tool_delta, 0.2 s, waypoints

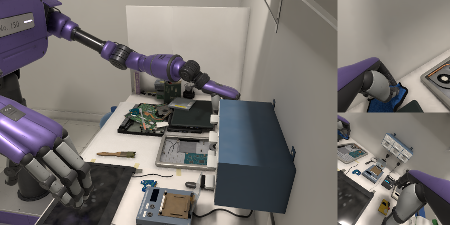R -300 465 529, 0 100 0, 99 0 -17, 168, tips 26 -19 216, 37 182 218, 7 183 219, -22 184 213, -49 181 180. L 311 688 1222, 23 96 -17, -95 26 17, 0, tips 27 -71 216, 28 -100 218, 11 -79 110, -18 -76 98, -39 -74 89. Camera 725, 0 46 89, 100 0 0

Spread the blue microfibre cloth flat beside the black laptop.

R499500500500500500500t500500500i500500500m500500500r500500500l500500500 L476500499500501500501t500496499i500506498m500500500r499500500l501500500
